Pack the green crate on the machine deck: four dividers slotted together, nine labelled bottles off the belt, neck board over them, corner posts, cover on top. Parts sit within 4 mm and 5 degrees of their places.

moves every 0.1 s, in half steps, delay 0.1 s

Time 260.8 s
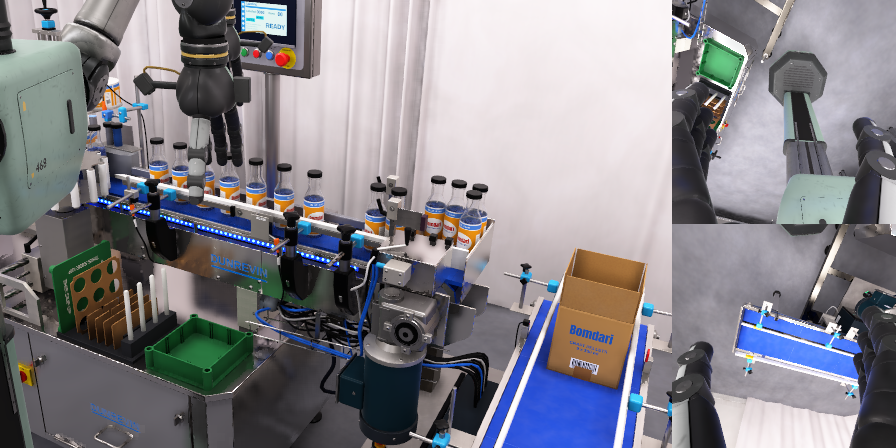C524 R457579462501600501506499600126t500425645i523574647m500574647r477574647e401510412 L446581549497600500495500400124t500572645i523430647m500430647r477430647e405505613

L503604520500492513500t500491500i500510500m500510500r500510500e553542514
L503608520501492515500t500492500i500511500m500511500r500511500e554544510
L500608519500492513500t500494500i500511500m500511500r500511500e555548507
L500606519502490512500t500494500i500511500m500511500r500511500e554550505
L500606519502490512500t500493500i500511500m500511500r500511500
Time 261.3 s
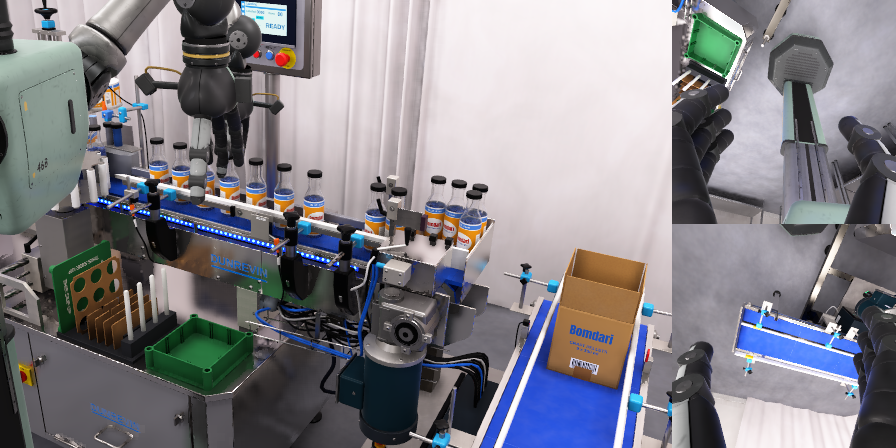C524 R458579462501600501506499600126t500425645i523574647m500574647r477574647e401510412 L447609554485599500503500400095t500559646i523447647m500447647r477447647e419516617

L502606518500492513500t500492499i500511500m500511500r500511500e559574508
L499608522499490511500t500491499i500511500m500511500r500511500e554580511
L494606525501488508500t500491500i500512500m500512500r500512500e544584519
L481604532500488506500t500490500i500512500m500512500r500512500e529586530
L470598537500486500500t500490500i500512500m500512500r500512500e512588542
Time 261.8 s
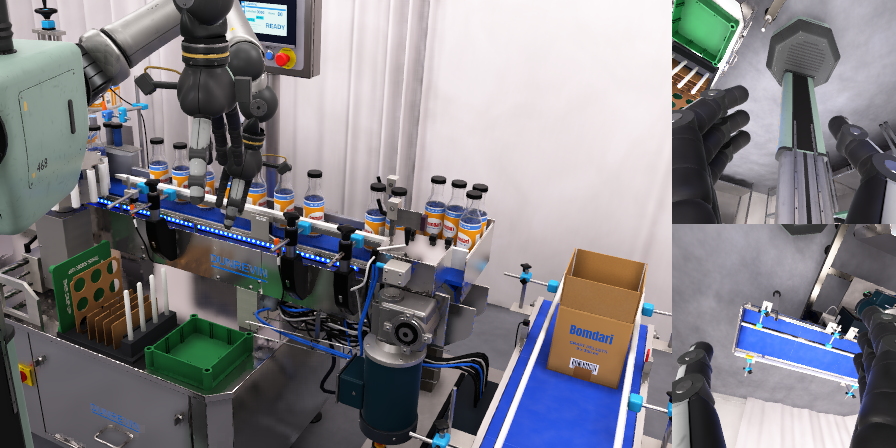C524 R458579462501600501506499600126t500425645i523574647m500574647r477574647e401510412 L447639560473596499513502401068t500549645i523463647m500463647r477463647e433536620

L459592543499484496500t500490500i500512500m500512500r500512500e492586559
L450586546498482494500t500490500i500512500m500512500r500512500e476586567
L447586549499482492500t500489500i500512500m500512500r500512500e465588564
L447584549499482490500t500488500i500508500m500508500r500508500e451586567
L446582547499482490500t500488500i500506500m500506500r500506500e440586562
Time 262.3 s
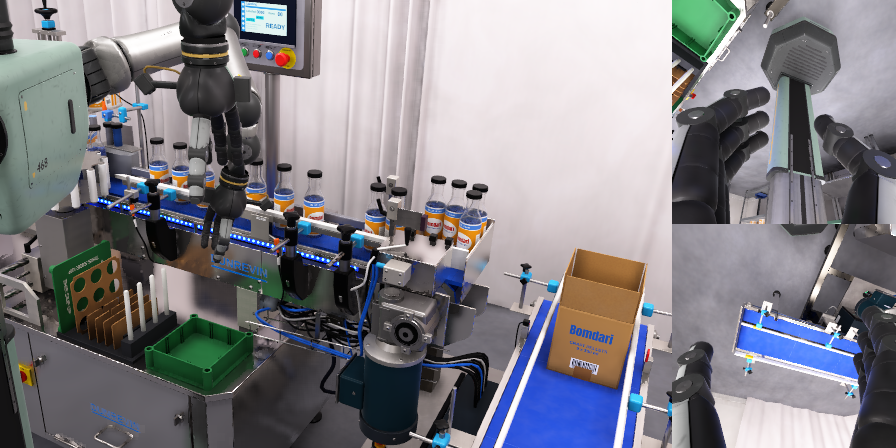C524 R457579462501600501506499600126t500425645i523574647m500574647r477574647e401510412 L436665572476597494528501404037t500535645i523481647m500481647r477481647e430560636

Re506500504 L444584548499482492500t500488500i500505500m500505500r500505500e431580559
L444586548497482492500t500487500e424570551
L446584547497482492500t500495499i500502499m500502499r500502499e422554545
L446584547499482490500t500493497i500504498m500504498r500504498e418546540
L446584545499482490500t500498500i500500499m500500499r500500499e422536532
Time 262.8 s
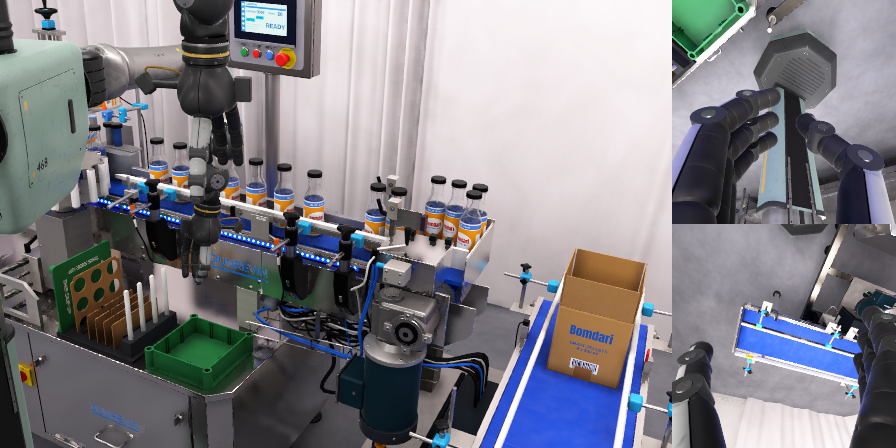C524 R457579462501600501506499600126t500425645i523574647m500574647r477574647e401510412 L422688585484598489544497410014t500519645i523488647m500488647r477488647e410580651

L444584546499482492500t500496500i500499500m500499500r500499500e429528526
L445580550499482492500
L439568556501482491500t500498499i500501500m500501500r500501500
L432552563503482491500t500493497i500504499m500504499r500504499
L424534569508480491500t500487495i500507498m500507498r500507498
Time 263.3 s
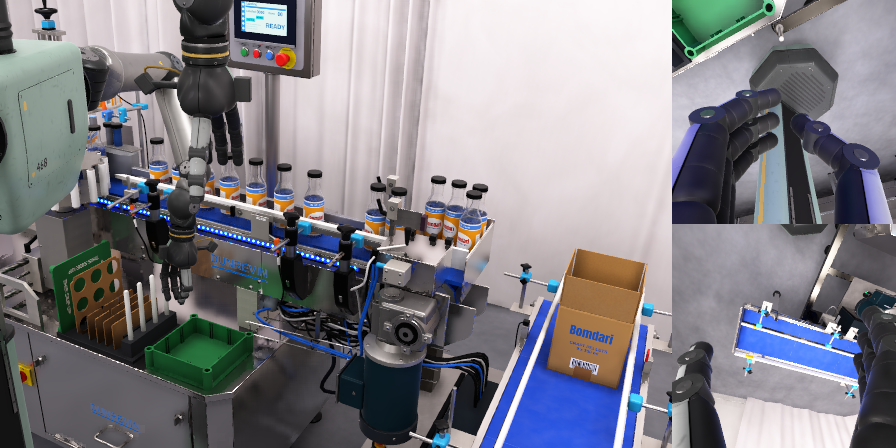C524 R457579462501600501506499600126t500425645i523574647m500574647r477574647e401510412 L407711599494599487558493419009t500515644i523488646m500488646r477488646e391586658

L421516573510482492500t500489496
L421502575513484494500t500505502i500496501m500496501r500496501
L420494575513484496500t500507504e444460508
L421492573513484496500e458460506
Re503502501 L421494575515484495500m500498501e471464501
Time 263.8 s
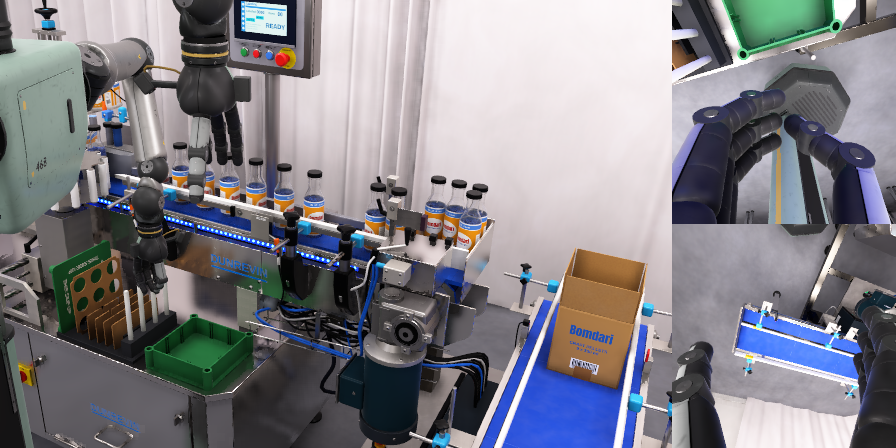C524 R457579462501600501506499600126t500425645i523574647m500574647r477574647e401509412 L386715620501600497571497429004t500511643i523490646m500490646r477490646e373578661

L422494576515484495500e480470498
L420492577515484495500e489474499
L420496575513484496500e502486499
L418500571511484496500e508504499
L417510568511484496500e517526501
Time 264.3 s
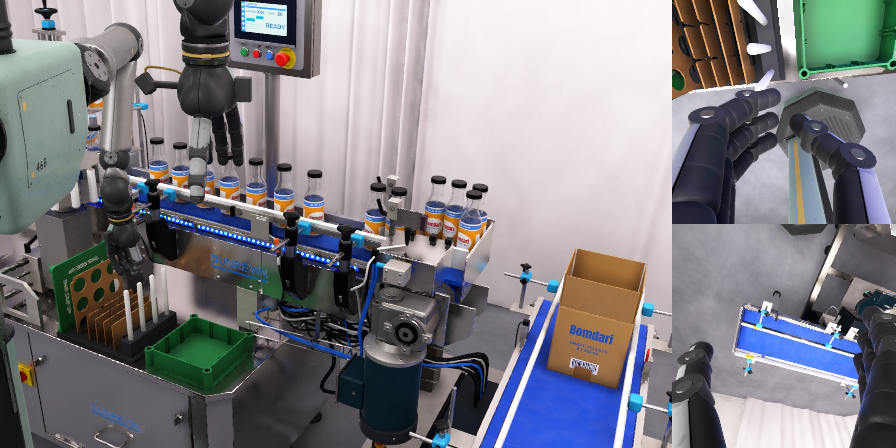C524 R457579462501600501506499600126t500425645i523574647m500574647r477574647e401510412 L365714641504599511581503441009t500514645i523488646m500488647r477488646e368570661

L415520562509484497500e516544499
L413532554504486499500
L416542553502488499500
L432552561499490504500
L452560571495492510500e499556492
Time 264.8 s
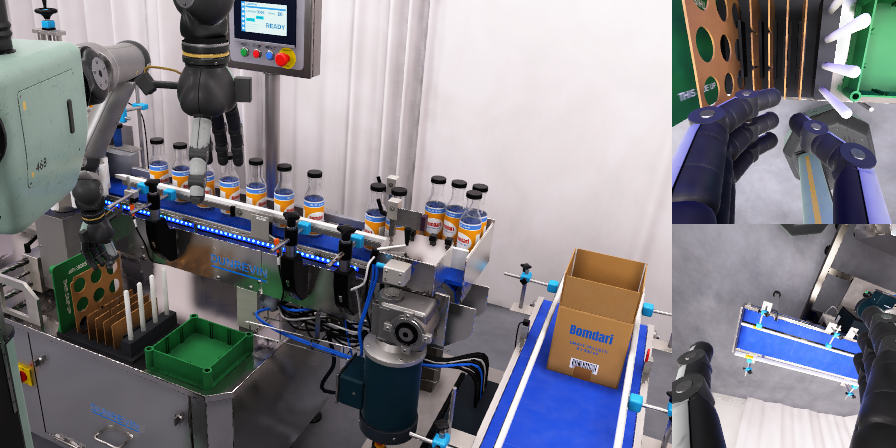C524 R457579462501600501506499600126t500425645i523574647m500574647r477574647e401510412 L342721658503598517588505453009t500514645i523488646m500488647r477488646e372583661

L478558573494494515500
L492550570495496516500
L504536551496498512500
L504520532497500509500
L503508514
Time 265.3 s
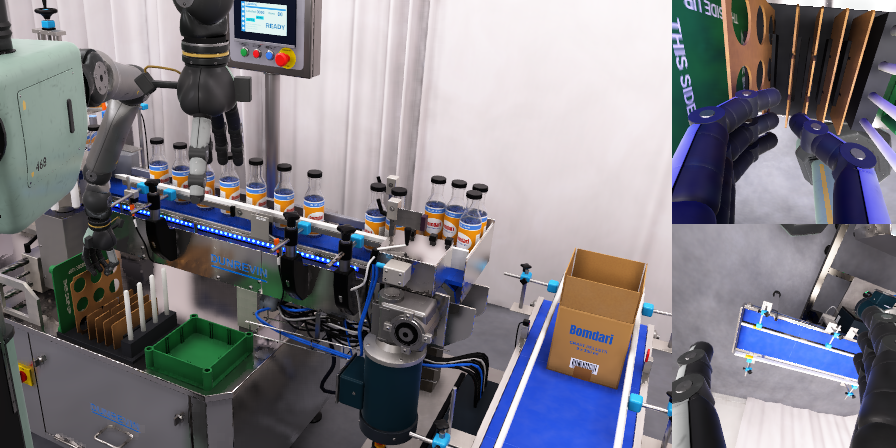C524 R457579462501600501506499600126t500425645i523574647m500574647r477574647e401510412 L335736676492599511589512457009t500514645i523488646m500488647r477488646e373596658

L499502503
hold
hold
hold
hold
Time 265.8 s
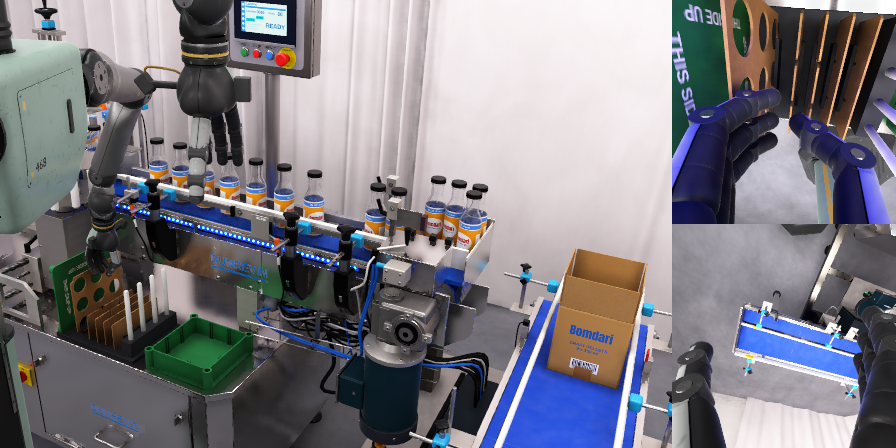C524 R457579462501600501506499600126t500425645i523574647m500574647r477574647e401510412 L336737678490599511589514456009t500514645i523488646m500488647r477488646e373597658

hold
L497496497
hold
hold
hold
L500514500
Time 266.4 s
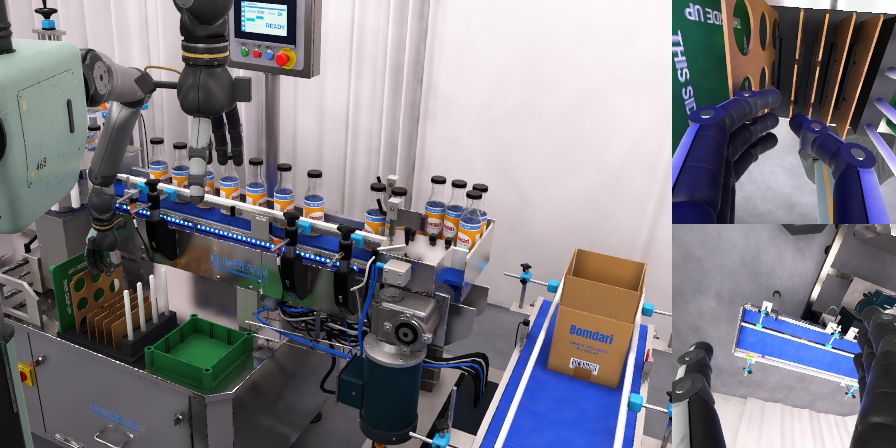C524 R457579462501600501506499600126t500425645i523574647m500574647r477574647e401510412 L336737678490599511589514456009t500514645i523488646m500488647r477488646e373597658

L501530502
L503544501
L504554505
L503560503
L501558504502498499500
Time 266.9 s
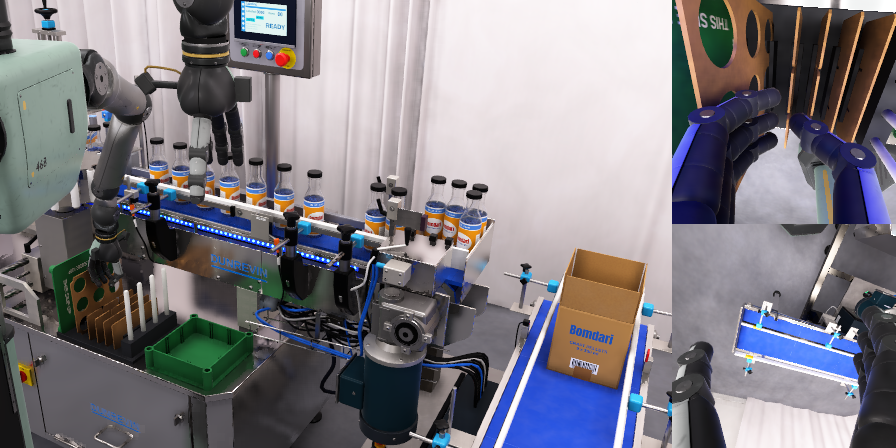C524 R457579462501600501506499600126t500425645i523574647m500574647r477574647e401510412 L336748679490599510589514456009t500514645i523488646m500488647r477488646e372606655

L501554504
L498552501
L497542499
L497532499
L500522500
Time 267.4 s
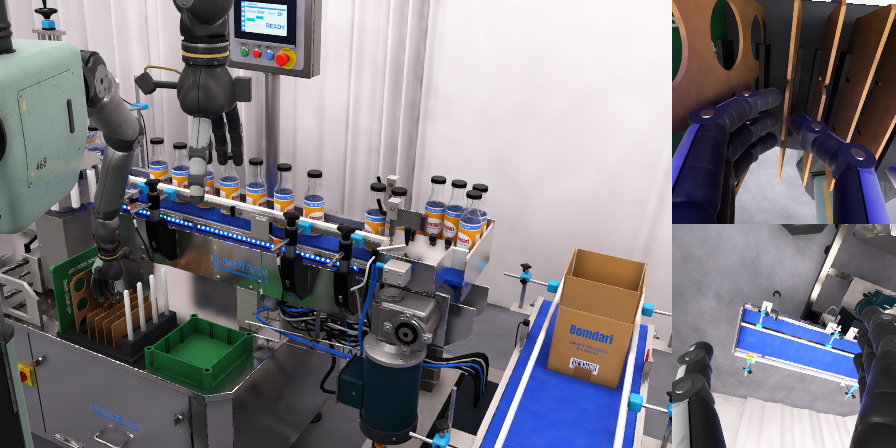C524 R457579462501600501506499600126t500425645i523574647m500574647r477574647e401510412 L336762680490599511589514457009t500514645i523488646m500488647r477488646e369622647

L497518499
hold
L499502496
hold
hold
Lt500498500i500501501m500502500r500501501
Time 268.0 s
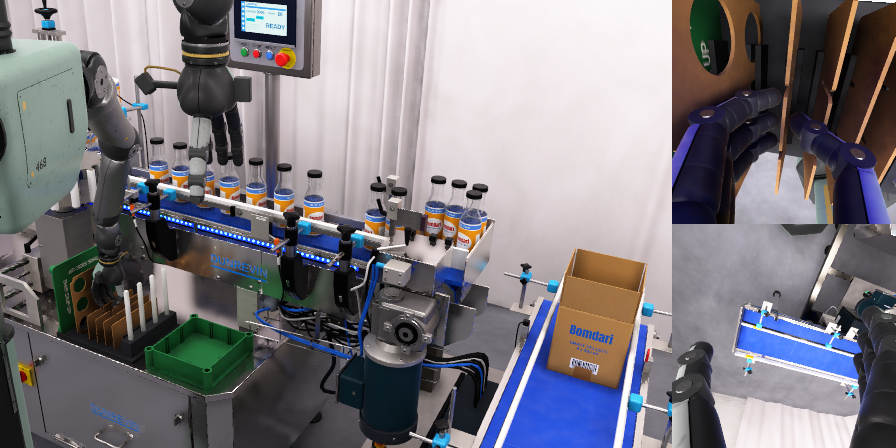C524 R457579462501600501506499600126t500425645i523574647m500574647r477574647e401510412 L336765680490599511589514457008t500514645i523488646m500488647r477488646e367627643

Lt500494500i500504501m500505500r500504501
Lm500505500
Lt500494500i500506500m500505500r500506500
Lt500496498i500503499m500502499r500503499
Lt500488494i500507497m500507497r500507497
Lt500480488i500511494m500511494r500511494
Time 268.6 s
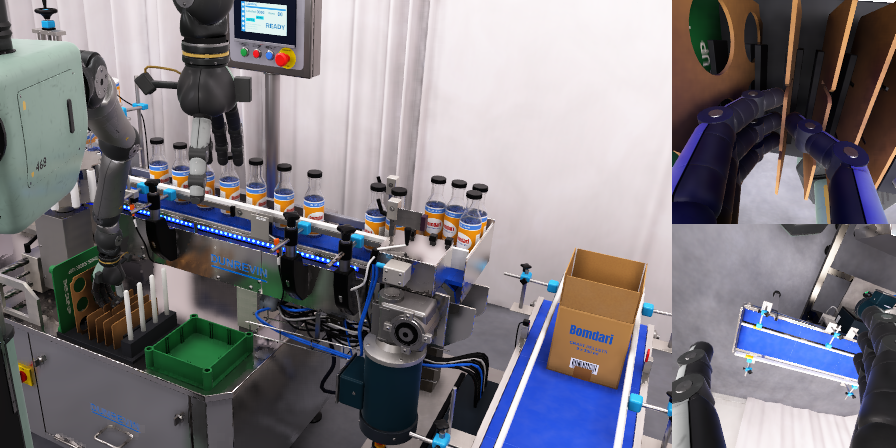C524 R457579462501600501506499600126t500425645i523574647m500574647r477574647e401510412 L336765680490599511589514457000t500509646i523492647m500492647r477492648e367627643

Lt500477486i500512494m500512494r500512494
L498496501i500512494m500513494r500512494
L498480501
L499458498
L498434488
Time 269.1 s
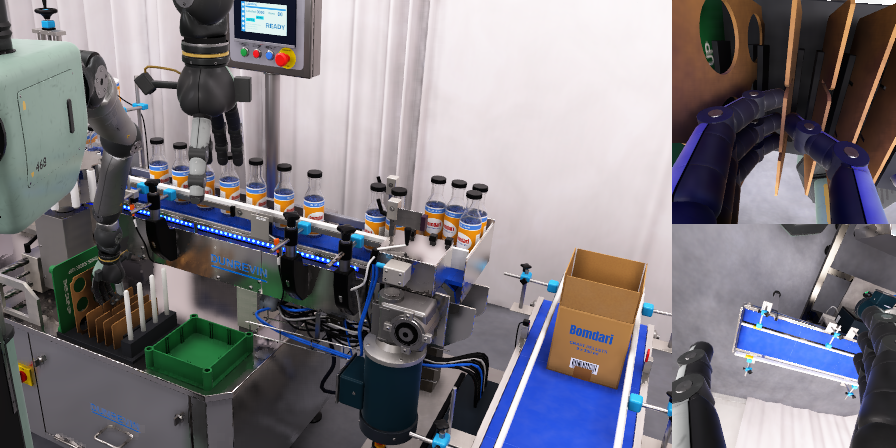C524 R457579462501600501506499600126t500425645i523574647m500574647r477574647e401510412 L336762680490599511589514457000t500508644i523493646m500493646r477493646e367625645

L492418477
L491410459
L489410441498502501500
L486412433
L489410434498498501500
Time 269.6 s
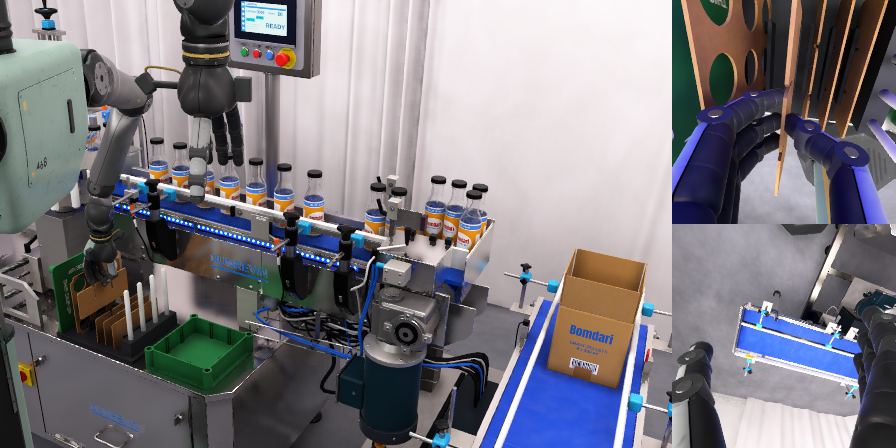C524 R457579462501600501506499600126t500425645i523574647m500574647r477574647e401510412 L335740670489599512589515456000t500508644i523493646m500493646r477493646e373602657

L502406442498494501500
L515404451499490498500
L529404459499486498500
L537408465498482501500
L544428468498474501500
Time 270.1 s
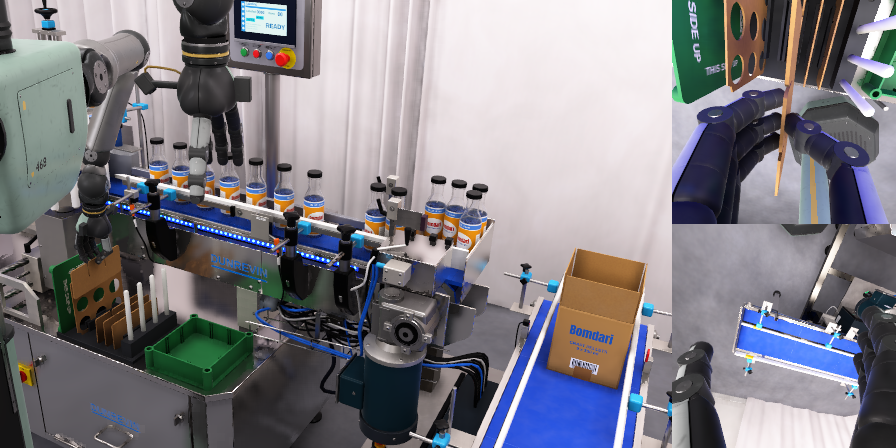C524 R457579462501600501506499600126t500425645i523574647m500574647r477574647e401510412 L339714657489599511592514464000t500508644i523493646m500493646r477493646e372575661

L552452472499466498500e483434493
L556474477499462498500
L553488482498462501500
L552496485498462501500
L550498486500462500500
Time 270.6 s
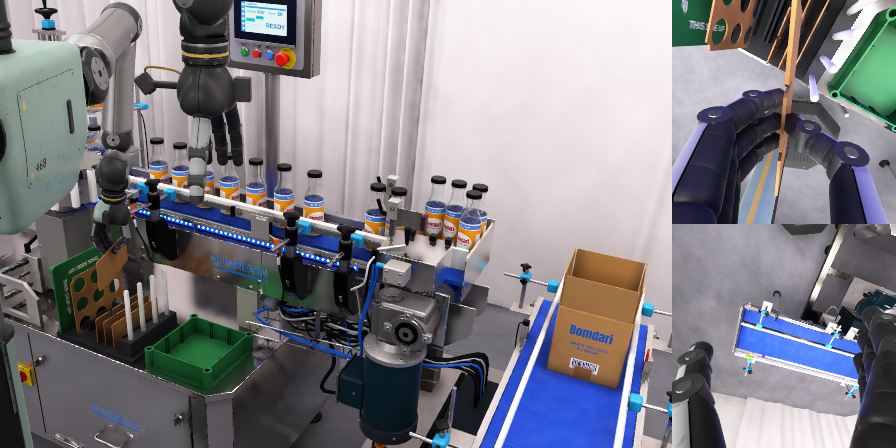C524 R457579462501600501506499600126t500425645i523574647m500574647r477574647e401510412 L354705650486599506599514496000t500508644i523493646m500493646r477493646e369559660

L549500484500462500500
L549498484500462500500
L551500483500462500500
L551500483500462500500
L554502484500462500500
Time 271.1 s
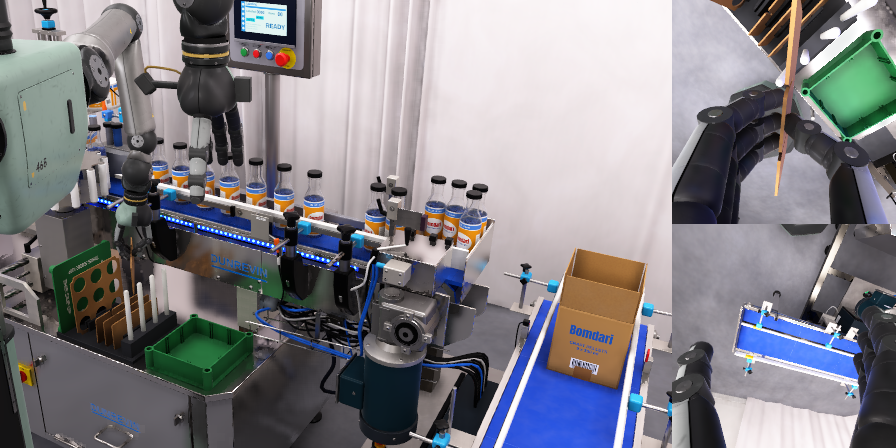C524 R457579462501600501506499600126t500425645i523574647m500574647r477574647e401510412 L368705646485599500594514531000t500508644i523493646m500493646r477493646e369559660

L556506486500462500500
L556510486500464500500
L559514487500464500500
L561518486500462500500
L563522486500462500500
